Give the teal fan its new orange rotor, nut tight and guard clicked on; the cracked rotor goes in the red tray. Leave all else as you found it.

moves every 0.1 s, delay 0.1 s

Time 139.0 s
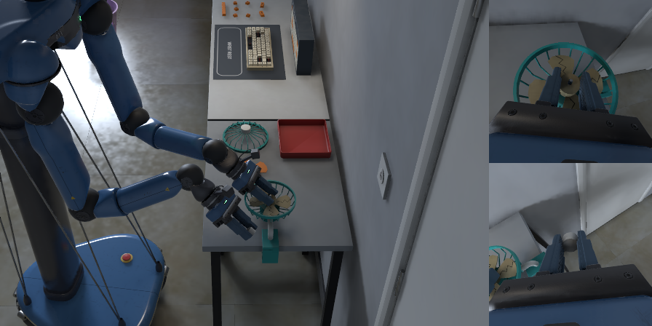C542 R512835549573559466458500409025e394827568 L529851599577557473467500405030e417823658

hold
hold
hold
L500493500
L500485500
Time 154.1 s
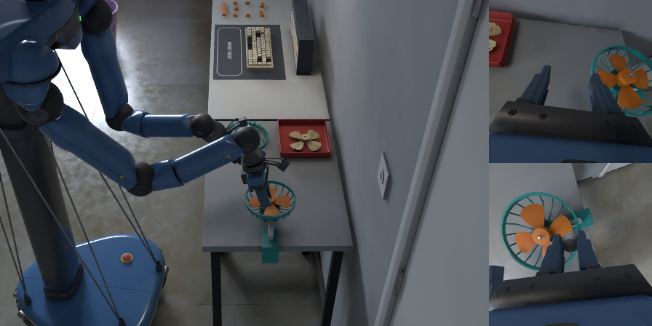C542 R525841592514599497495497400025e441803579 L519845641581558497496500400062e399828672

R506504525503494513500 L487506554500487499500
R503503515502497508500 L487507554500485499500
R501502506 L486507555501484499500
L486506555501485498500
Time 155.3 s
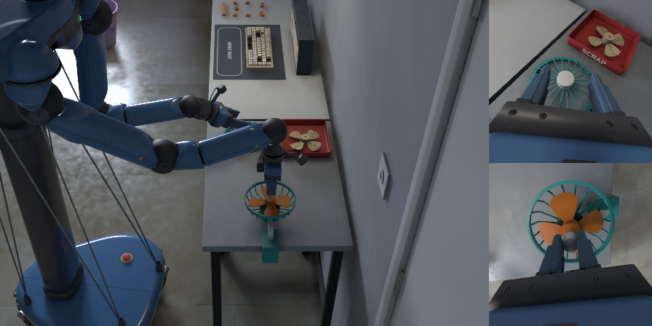C542 R527843600500600500501500400025e449794583 L504853699573555540548500412062e381827674

hold
hold
hold
R499505500
R499511500
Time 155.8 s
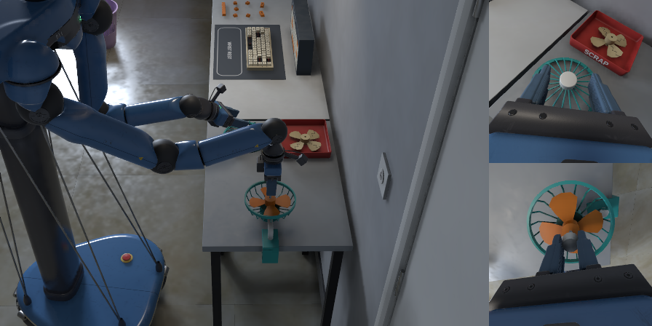C542 R527844600500600500501500400025e449794583 L504853699573555540548500412062e381827674

R500512500
R500510500
R500509500
R500508500
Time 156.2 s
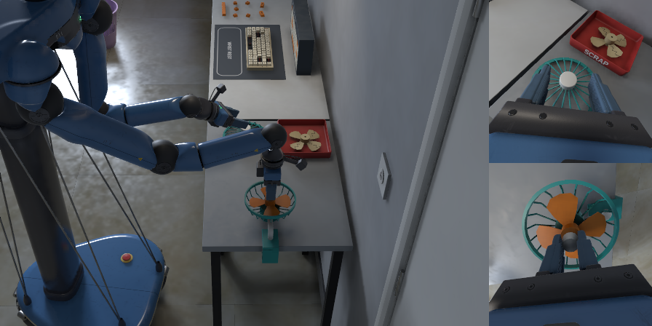C542 R527849600500600500501500400025e449794583 L504853699573555540548500412062e381827674

hold
hold
hold
R500502500500523500500
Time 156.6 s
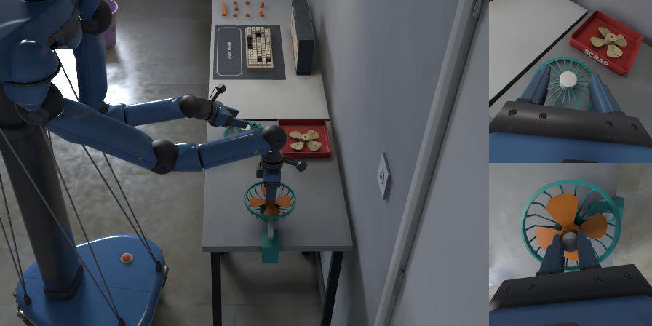C542 R527849600500600500496500400025e449794583 L504853699573555540548500412062e381827674

R500502500500546500500
R500502500500554500500
R500502500500555500500
R500502500500555500500
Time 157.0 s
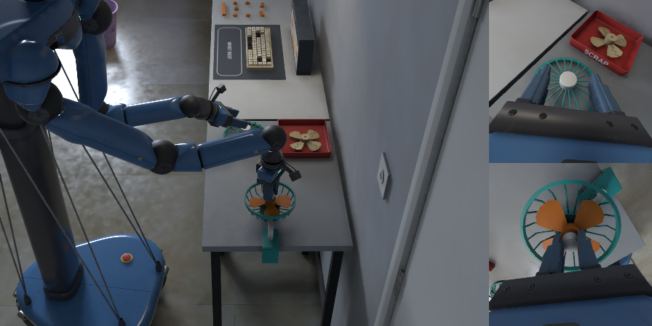C542 R527849600500600500432500427025e449794583 L504853699573555540548500412062e381827674

R500502500500556500500
R500502500500556500500
R500502500500555500500
R500502500500555500500
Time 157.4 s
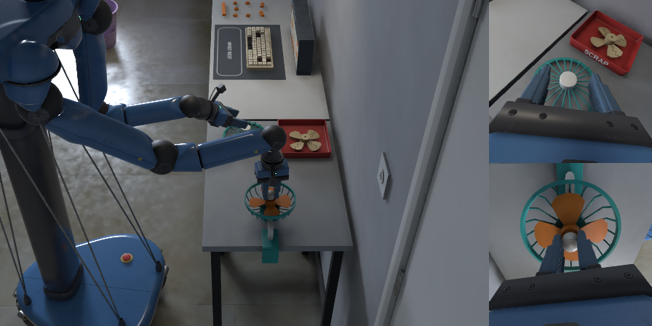C542 R527849600500600500400500501025e449794583 L504852699573555540548500412062e381827674

R500502500500556500500
R500502500501555500500
R500502500501555500500
R500502500500556500500
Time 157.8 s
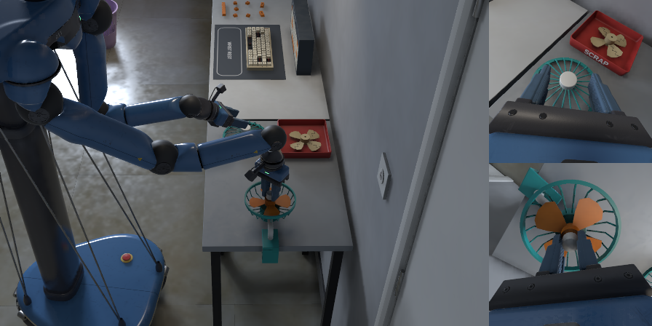C542 R527849600500600500434500575025e449794583 L504853699573555540548500412062e381827674

R500502500500556500500
R500502500501555500500
R500502500501555500500
R500502500501556500500
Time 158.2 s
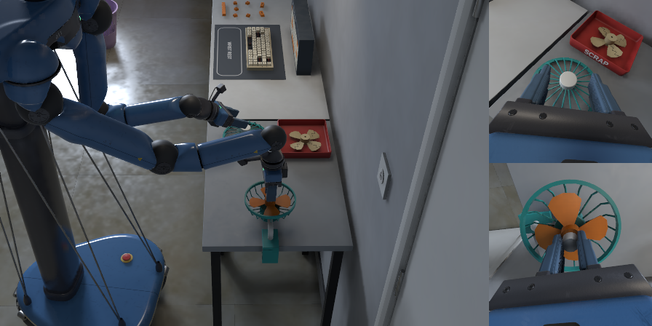C542 R527849600500600500512500599025e449794583 L504853699573555540548500412062e381827674

R500502500501555500500
R500502500501555500500
R500502500501556500500
R500502500501556500500
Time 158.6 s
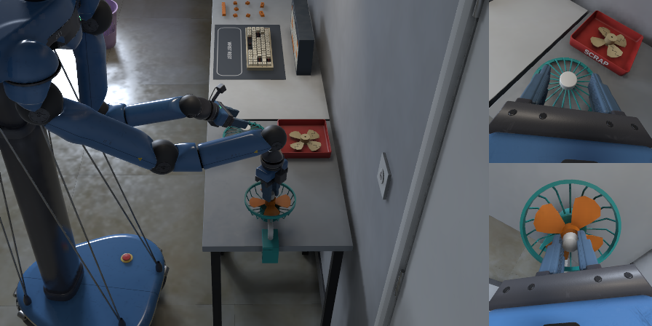C542 R527849600500600500582500558025e449794583 L504853699573555540548500412062e381827674

R500501500501556500500
R500501500501555500500
R500501500501555500500
R500501500500555500500
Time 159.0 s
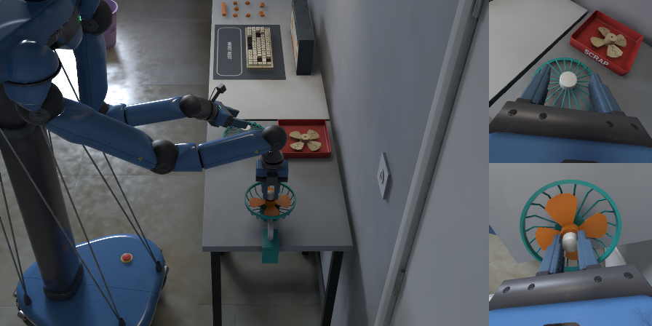C542 R527849600500600500595500468025e449794583 L504853699573555540548500412062e381827674

R500501500500555500500
R500501500500555499500
R500501500500552499500
R500501500500533500500
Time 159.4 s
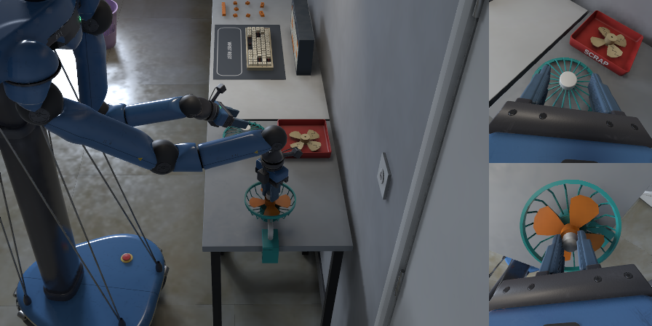C542 R527849600500600501546501411025e449794582 L504853699573555540548500412062e381827674

hold
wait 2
R500501500500500500511
hold
hold
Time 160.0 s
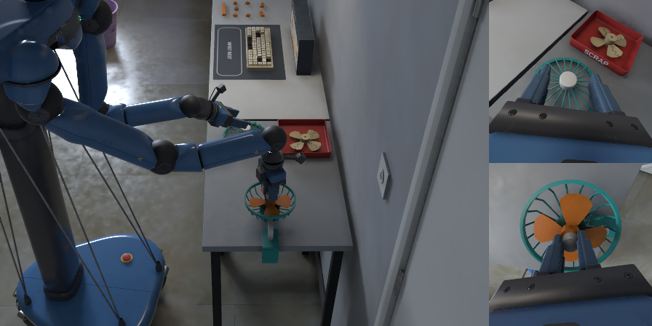C542 R527849600500600501542501409026e449794582 L504853699573555540548500412062e381827674

hold
hold
hold
R500499500500488499500
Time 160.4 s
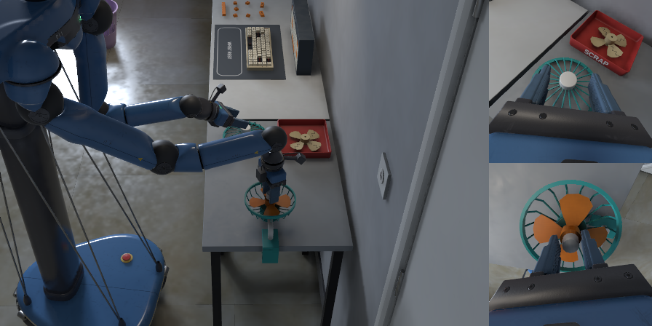C542 R527849600500600501544501410036e449794582 L504853699573555540548500412062e381827674

R500499500500465499500
R500500500500450500500
R500500500500446500500
R500500500500445500500
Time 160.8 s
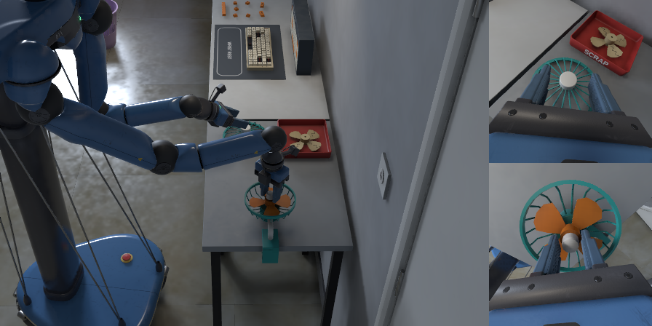C542 R527849600500600501589500454036e449794582 L504853699573555540548500412062e381827674

R499500500500445500500
R500499500500445500500
R500499500500445499500
R500499500500445499500
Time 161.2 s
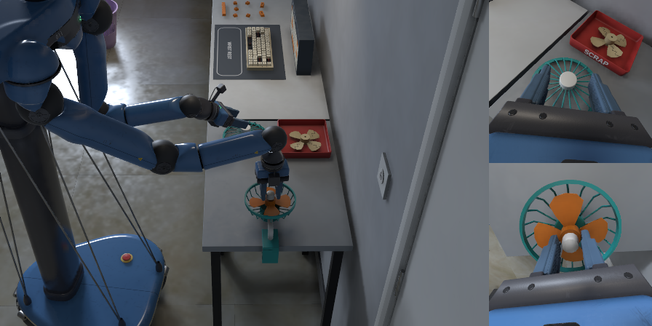C542 R527849600501600501589499545036e449794582 L504853699573555540548500412062e381827674

R499500500500446500500
R500500500500446500500
R500500500500445500500
R500500500500445500500
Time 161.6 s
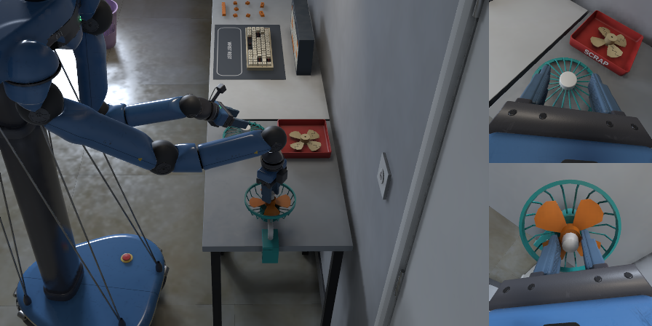C542 R527849600500600501536499593036e449794582 L504853699573555540548500412062e381827674

R500499500500446500500
R500499500500445499500
R500500500500445499500
R499500500499445500500
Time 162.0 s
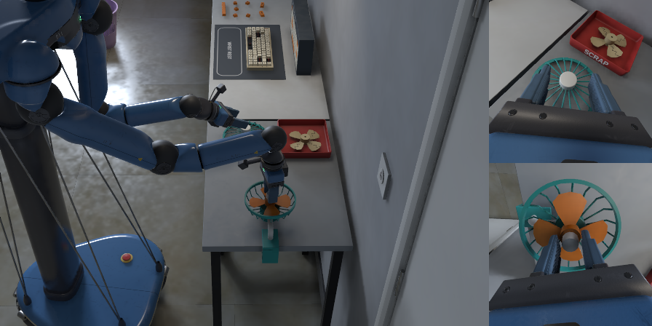C542 R527849600500600501455499589036e449795582 L504853699573555540548500412062e381827674

R499499500499445500500
R500499500500445500500
R500500500500446500500
R500500500500446500500
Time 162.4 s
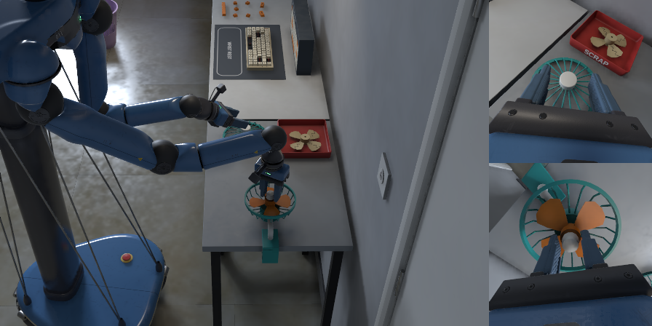C542 R527849600500600500401500517036e449794583 L504853699573555540548500412062e381827674

R500500500500445500500
R500499500500445499500
R500499500500445499500
R499500500500445500500
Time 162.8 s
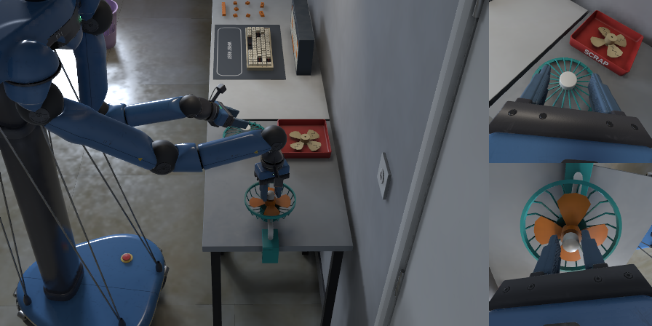C542 R527849600500600500422500438036e448795582 L504853699573555540548500412062e381827674

R500500500500446500500
R500500500500446500500
R500499500500445500500
R500499500500458500500
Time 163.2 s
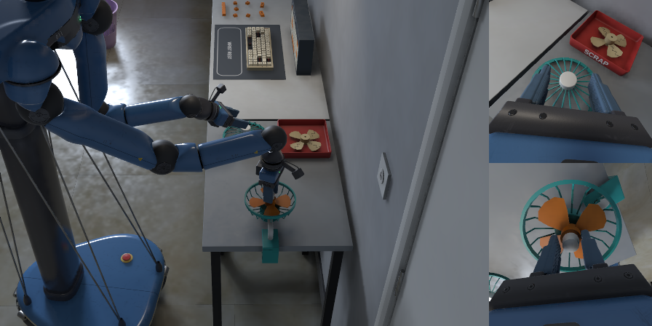C542 R527849600500600500491500400036e449794583 L504853699573555540548500412062e381827674

R500500500500480500500
hold
hold
R500499500500500500464
hold
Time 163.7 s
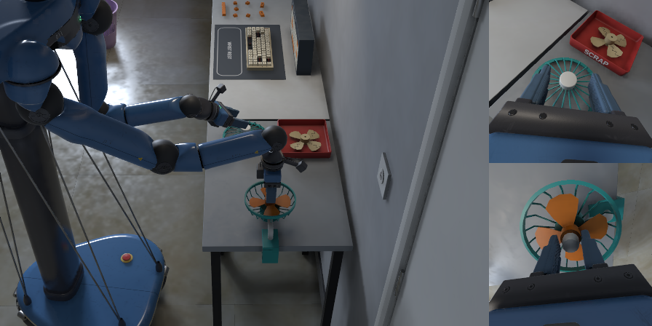C542 R527849600500600500501500400036e449794583 L504853699573555540548500412062e381827674

hold
hold
hold
hold
R499500500500513500500
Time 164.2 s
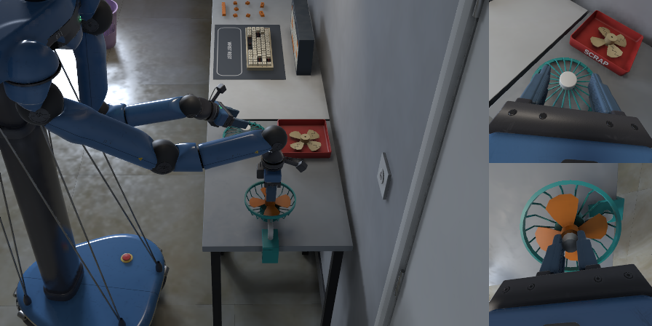C542 R527849600500600500501500400023e449794583 L504853699573555540548500412062e381827674

R499500500500535500500
R499500500500549500500
R499500500500554500500
R500500500500555500500
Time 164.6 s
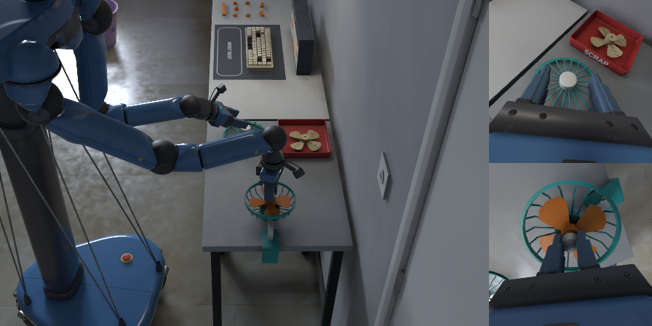C542 R527849600500600500448500414023e449794582 L504853699573555540548500412062e381827674

R500500501500555500500
R500500501500555500500
R500500501500555500500
R500500501500554500500
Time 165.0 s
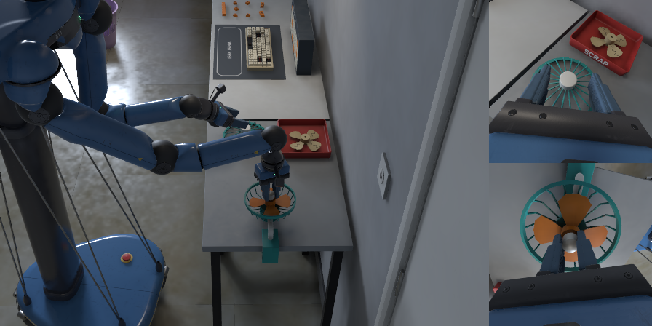C542 R527849600500600500400500492023e449794583 L504853699573555540548500412062e381827674

R500500501500554500500
R500500501500555500500
R500500501500555500500
R500500501500555500500
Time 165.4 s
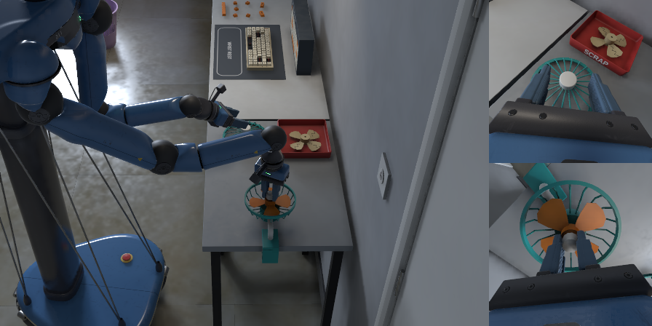C542 R527849600500600500420500560023e449794583 L504853699573555540548500412062e381827674

R500500501500555500500
R501500500500555500500
R501500500500555500500
R501500500500555500500
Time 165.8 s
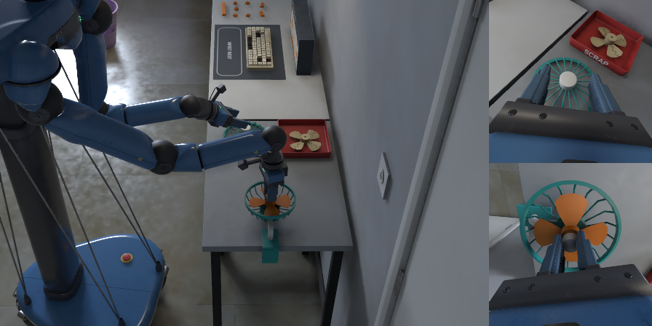C542 R526849600500600500491500600023e449794582 L504852699573555540548500412062e381827674

R501500500500555500500
R501500500500555500500
R501500500500554500500
R501500500500554500500
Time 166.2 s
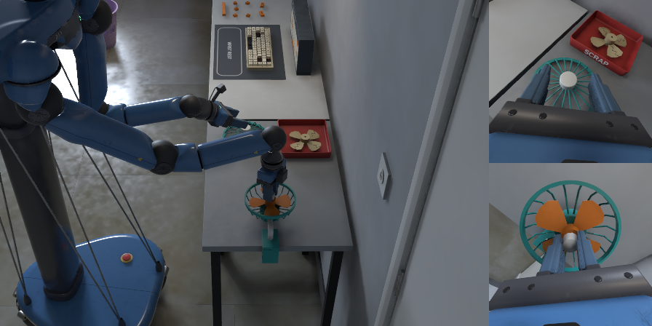C542 R527849600500600501575499566023e449795582 L504853699573555540548500412062e381827674

R500500500500555500500
R500500500500555501500
R500500500500555501500
R500500500500555500500
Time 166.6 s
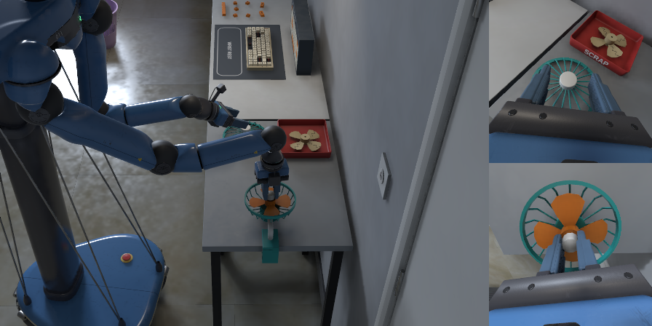C542 R527849600500600500600500499023e448795582 L504853699573555540548500412062e381827674

R500500500500555500500
R500500500500555501500
R500500500500555501500
R500500500500542501500
